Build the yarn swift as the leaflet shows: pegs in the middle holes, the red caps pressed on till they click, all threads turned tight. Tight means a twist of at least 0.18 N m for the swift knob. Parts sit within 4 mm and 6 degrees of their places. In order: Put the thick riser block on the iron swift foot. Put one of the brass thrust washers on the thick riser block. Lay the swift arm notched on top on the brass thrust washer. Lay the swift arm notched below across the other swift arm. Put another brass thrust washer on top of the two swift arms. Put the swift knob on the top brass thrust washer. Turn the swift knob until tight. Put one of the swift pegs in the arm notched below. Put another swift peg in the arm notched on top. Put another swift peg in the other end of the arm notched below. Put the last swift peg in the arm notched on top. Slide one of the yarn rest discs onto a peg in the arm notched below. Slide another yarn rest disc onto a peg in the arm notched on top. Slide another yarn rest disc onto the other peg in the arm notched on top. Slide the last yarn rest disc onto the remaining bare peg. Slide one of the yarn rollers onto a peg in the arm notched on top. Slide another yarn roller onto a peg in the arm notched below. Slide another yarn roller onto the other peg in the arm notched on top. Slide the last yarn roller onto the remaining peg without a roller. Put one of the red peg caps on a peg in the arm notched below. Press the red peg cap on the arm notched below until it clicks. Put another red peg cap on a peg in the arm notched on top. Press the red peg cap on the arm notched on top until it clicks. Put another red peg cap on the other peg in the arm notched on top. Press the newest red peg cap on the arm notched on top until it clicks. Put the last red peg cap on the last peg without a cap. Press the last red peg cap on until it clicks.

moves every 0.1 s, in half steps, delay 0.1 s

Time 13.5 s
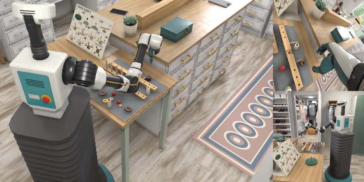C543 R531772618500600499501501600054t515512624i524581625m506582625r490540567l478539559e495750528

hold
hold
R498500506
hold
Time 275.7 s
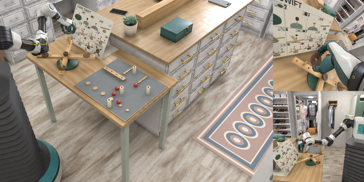C543 R384772694500600506600499508044t515515624i524576626m507574626r490542556l478542551e354751613

hold
hold
hold
R494498504
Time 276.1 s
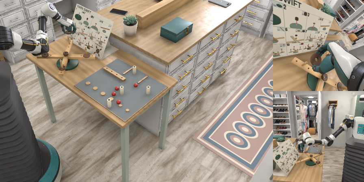C543 R384772694500600506600500508044t515515624i524576626m507574626r490542556l478542551e354751613

R493500509
R491500509
R492500507
R496498502
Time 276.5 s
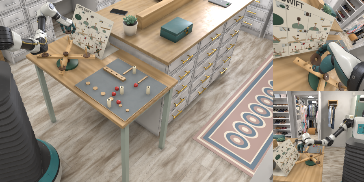C543 R383773696500600506600499508044t515515624i524576626m507574626r490542556l478542551e352750614

hold
R498496498
hold
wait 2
R490514503
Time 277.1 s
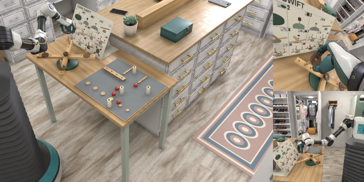C543 R382773696500600506600499508044t515515624i524576626m507574626r490542556l478542551e351750614

R483532509
R483538509
R488532505500502500500
R494526500
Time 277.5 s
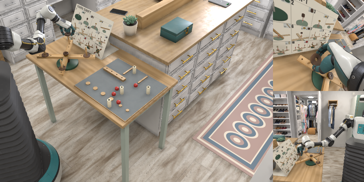C543 R380780698500600505600499507044t515515624i524576626m507574626r490542556l478542551e348750615

R498524498
R500532496
R500542496
R498556496t500519497i500491498m499490497r500501499
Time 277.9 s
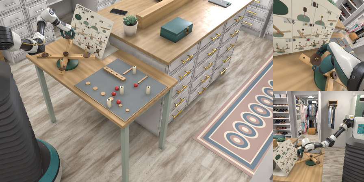C543 R380787698500600505600500507044t515515624i524576626m507574626r490542556l478542551e347751614

R498560498
R498550498
R498534498
R500514496
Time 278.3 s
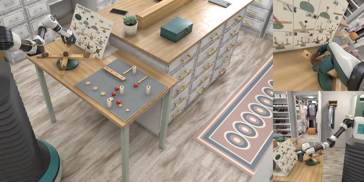C543 R380799698500600505600500507044t515515624i525575625m506574626r490543556l478542551e346753613

R498502496
hold
hold
hold
hold
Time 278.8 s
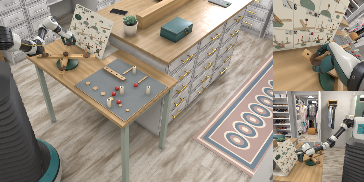C543 R379800698500600505600500507044t515515624i525575625m506574626r490543556l478542551e345753613

R498496498
hold
hold
Rt502518497m500491497
Rt501509499i499496500m500495499
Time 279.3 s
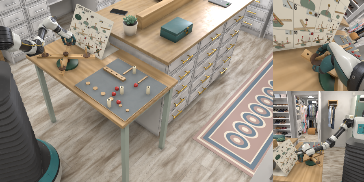C543 R379800698500600505600500507044t515515624i525575625m506574626r490543556l478542551e345753613

R498494498t500499500i500501500m500501500
R498492498t500498500i500502500m500502500
Rt500496500i500504500m500504500
Rt500491500i500510500m500512500r500498502l500499502
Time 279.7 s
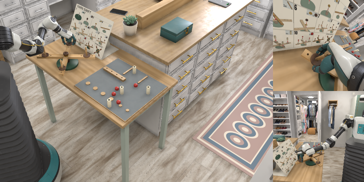C543 R379800699500600505600500507048t515513624i524578625m506576626r490543556l478542551e345753613

Rt500493500r500499504l501498503
Rt500496500i500505500m500507500r500497505l501498506
Ri499501500r500499506l500499504
Rt500501500r500500504l500500503
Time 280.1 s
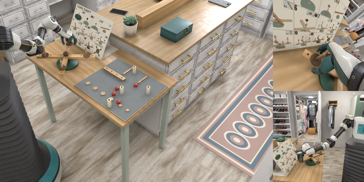C543 R379800699500600505600500507065t515506624i524586625m506587626r490540560l479540555e345753613

Rr500501503l500500502
R498490496r500500502
R498470496r500500502l500500502
R500446496
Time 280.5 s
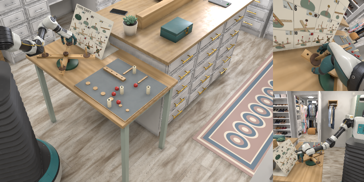C543 R379799698500600505600500507064t515507624i524586626m506587626r490540564l478540558e345753613

R500418498r500500501l500499501
R502400496
R518400495
R539416489l501500500
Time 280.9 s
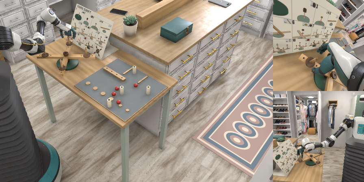C543 R380783698500600506600500507064t515507624i523586626m506587626r490540566l478539559e347751614

R565456485
R583492480
R575510482
R553506486
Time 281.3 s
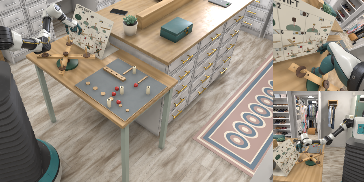C543 R394776696500600505600500507064t515507624i523586626m506587626r490540566l479539559e357748614

R525500492
hold
hold
hold
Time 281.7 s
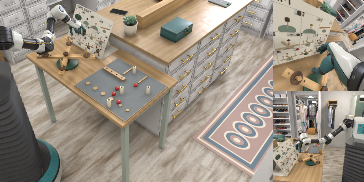C543 R399777695500600505600500507064t515507624i523586626m506587626r490540566l479539559e362748612

B498497495
B495492486
B492486477
B488480467
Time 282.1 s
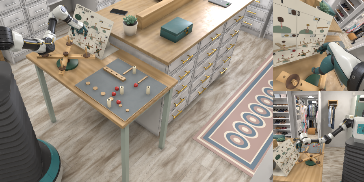C543 R405777692500600505600499504064t515507624i523586626m506587626r490540566l479539559e365748610

B485475459
B482470452
B481468446
B479466442
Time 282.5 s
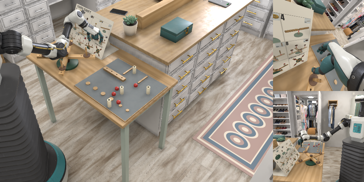C543 R438777672501600505600500491064t515507624i523586626m506587626r490540566l479539559e385748598

B478464440
B477464440
B478465441
B479467443
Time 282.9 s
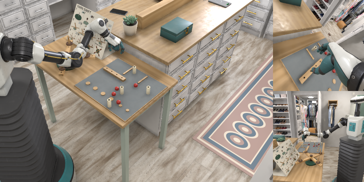C543 R477777640502600505596500474064t515507624i523586626m506587626r490540566l479539559e411748577

B481470448
B484473455
B486477462
B489483471
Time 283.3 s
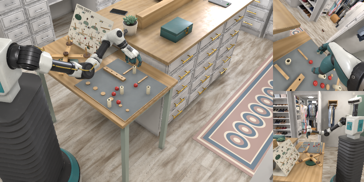C543 R505777607502600505591500460064t515507624i523586626m506587626r490540566l479539559e431748554

B493489481
B497494491
hold
hold
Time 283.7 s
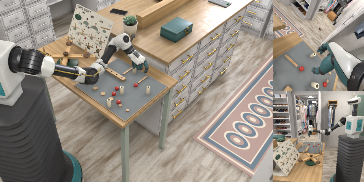C543 R513777595503600505589500455064t515507624i523586626m506587626r490540566l479539559e438748543

hold
hold
hold
hold
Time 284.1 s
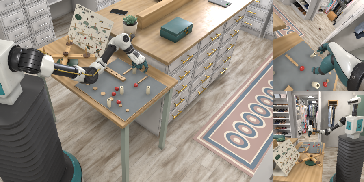C543 R512777596503600505589500455064t515507624i523586626m506587626r490540566l479539559e438748543

hold
hold
R511508487498492500500t500502500i500498500m500498500
R528522474498484500500t500506500i500494500m500492500
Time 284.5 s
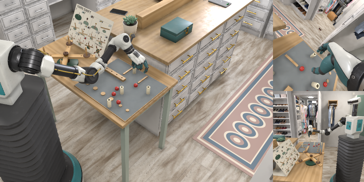C543 R513777596503600505590500456064t515507624i523586626m506587626r490540566l479539559e438748543

R547536458496476502500t501510500i500496500m500495499r500500499l500500499
R557546452494470502500t500503500i500496500m500496500r500500501l500500501
R555548454494470502500t500503500i500495500m500495500l500500501
R543548461496476500500t500503500r500500501
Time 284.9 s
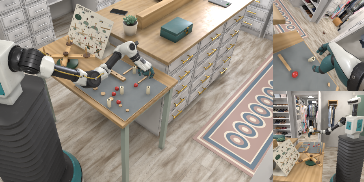C543 R523786588500600501596500472051t515514625i523581626m506581625r490540566l479539560e443748535

R522538478498486500500i500496500
R505530492t501513498i500494499m500494498r500500498l500500498
R498516500t500501500i500499500m500499500r500500499l500500499
hold
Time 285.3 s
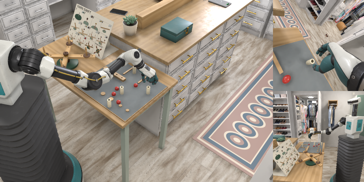C543 R528794584499600500598501481037t516522624i523574625m506574625r490540565l479539559e445748532

Rr500500501
hold
hold
hold
R496520496t500506500i500495500m500495500
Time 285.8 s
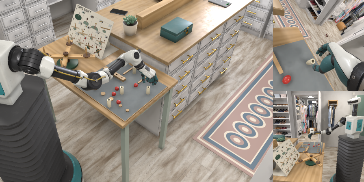C543 R528795584500600500598500481043t515518625i523576626m506575626r490540566l479539559e444749532

R496544494502498498500
R496558494t500506500i500495500m500495500
R498554496t500505500i500494500m500495500
R498538498t500504500i500495500m500495500
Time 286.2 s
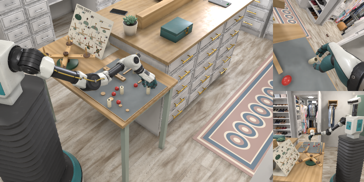C543 R528804583500600500598500482031t515524625i523571626m506570626r490540566l479539559e443750532

R496522500t500505500i500494500m500494500
R496508500t500505500i500494500m500494500
R498502498t500505500i500494500m500494500
Rt500502500i500494500m500494500
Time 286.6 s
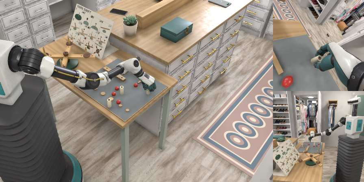C543 R528809584501600500598500482019t515529625i524564626m506563626r490540566l479539559e441751535

Rt500504499i500498499m500499499
R496500496t501509497i499497498m500498498r500500498l500500499
Rt501514496i499496498m500496497r500500497l501500497
R496498498
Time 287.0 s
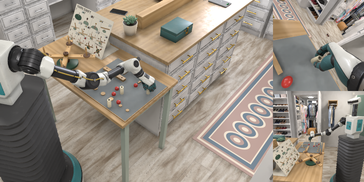C543 R528809583501600501598500482017t515530624i524562625m506562625r490540565l479539559e441751535

Ri499494498r500500497l501501497
Rt501511497m500495498r500500497l501500498
R498488498l500500498
R498474498r500500497l500500498
R490454503500498500500
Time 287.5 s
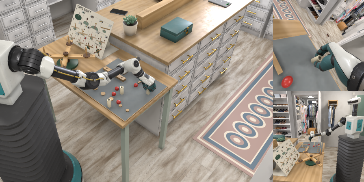C543 R528809583500600500598500482017t515530624i524562625m506562625r490540561l479539555e441751535

R477440512500492500500r500501497l500501498
R454440530500484500500
R429454547500472500500
R412464561500466500500r499501498l500501499
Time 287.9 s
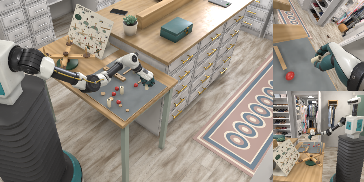C543 R524799586501600500599499487017t515530624i524562625m506562625r490541558l479540553e442752530

R408468563500464500500
R407468565500462502500
R407468565500462502500r500502499l500501499
R407468565500462500500
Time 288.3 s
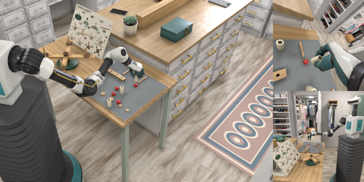C543 R505793599501600501599499512017t515530624i524562625m506562625r490542556l478541551e437758528

R408468563500462500500
R407468565500462500500
R407466565500462500500
R407468565500464500500
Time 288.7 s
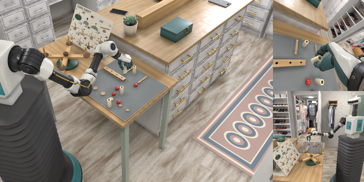C543 R487787612501600500592499539017t515530624i524562625m506562625r490543556l478542551e428762533

R408468563500464500500
R408468563500462502500
R408468563500462502500
R407466565500462500500
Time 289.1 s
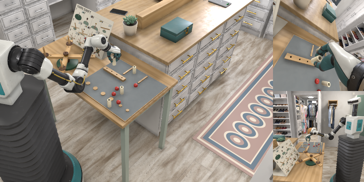C543 R468781626501600500579499562017t515530624i524562625m506562625r490543556l478542551e417764543

R407466565500464500500
R406468563500464500500
R406468563500462500500
R410468561500464500500
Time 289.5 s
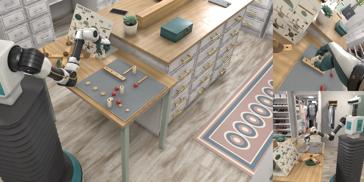C543 R448775639501600500560500580017t515530624i524562625m506562625r490543556l478542551e405762554

R410468563500464500500
R416470558500466500500
R424472552502470502500
R435476543502474502500
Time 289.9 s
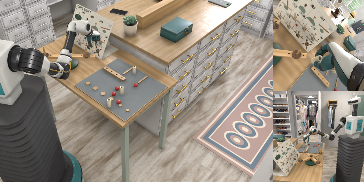C543 R430769652501600500537500593017t515530624i524562625m506562625r490543556l478542551e395756564

R446480534500478500500
R458484527500484500500
R469486518502488500500
R479490512502492500500
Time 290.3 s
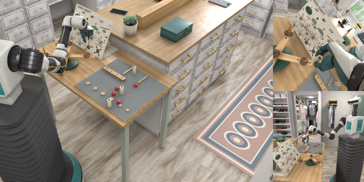C543 R419766660501600500522500598017t515530624i524562625m506562625r490543556l478542551e389751569

hold
hold
R498496498
hold
hold
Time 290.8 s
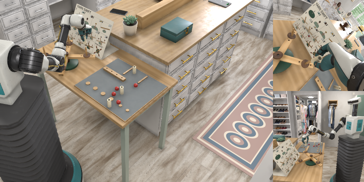C543 R417765662500600500519500598017t515530624i524562625m506562625r490543556l478542551e388750570

R498516500
R500536500
R500544500
R498534500
